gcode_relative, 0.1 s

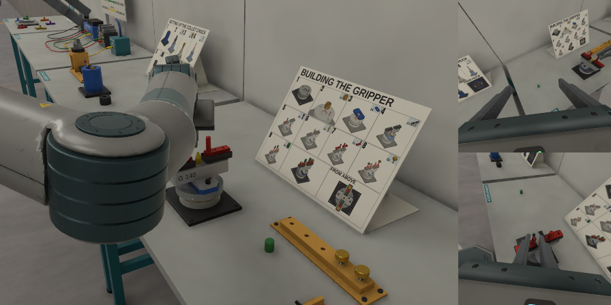R 572 -159 973, 35 62 -71, 87 -49 0, 22. L 481 331 1194, 71 -24 -66, -36 -93 -4, 128. Base. Camera 229 -941 1353, 45 78 -43, 87 -50 0

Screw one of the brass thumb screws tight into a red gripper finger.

T1 G91 G1 X6.1 Y-18.5 Z5.6 A-1.6 B0.7 C3.6 S22.4
T2 G91 G1 X-0.4 Y0.2 Z0.1
